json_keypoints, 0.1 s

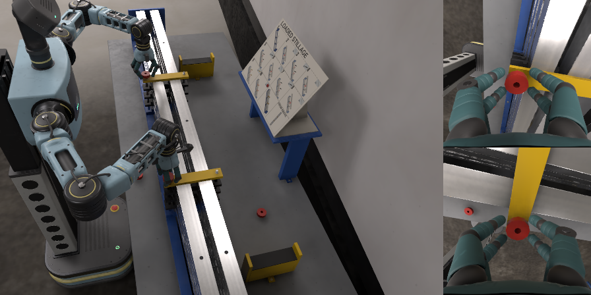R 395 -294 268, 0 0 -100, 22 -98 0, 36, tips 19 -25 131, 19 26 131, -19 27 131, -19 -26 131. L 387 306 267, 0 0 -100, 98 19 0, 37, tips 19 27 131, 19 -27 130, -19 -27 131, -19 26 131. Base. Camera 306 -1061 1265, 23 64 -74, 96 -25 8
{"right": {"points": [395.0, -294.1, 388.1, 389.1, -267.1, 268.0, 401.4, -321.4, 268.1], "thumb": [18.6, -25.5, 130.6], "index": [18.6, 26.3, 131.1], "middle": [-18.6, 26.6, 130.8], "ring": [-18.6, -25.8, 131.1]}, "left": {"points": [387.4, 306.4, 386.8, 415.1, 312.0, 266.7, 359.3, 300.9, 266.8], "thumb": [18.7, 26.5, 130.5], "index": [18.6, -26.5, 130.5], "middle": [-18.6, -26.6, 130.6], "ring": [-18.6, 26.5, 130.8]}, "base": [0.0, 0.0, 0.000]}

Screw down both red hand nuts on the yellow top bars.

{"right": {"points": [394.8, -294.6, 387.6, 374.6, -275.4, 267.6, 415.3, -313.6, 267.6], "thumb": [18.5, -25.6, 130.6], "index": [18.6, 26.9, 131.1], "middle": [-18.6, 27.1, 130.7], "ring": [-18.6, -26.2, 131.0]}, "left": {"points": [387.3, 306.1, 386.2, 407.0, 326.2, 266.1, 367.0, 285.9, 266.2], "thumb": [18.7, 26.6, 130.5], "index": [18.6, -26.3, 130.5], "middle": [-18.6, -26.4, 130.6], "ring": [-18.6, 26.2, 130.8]}}
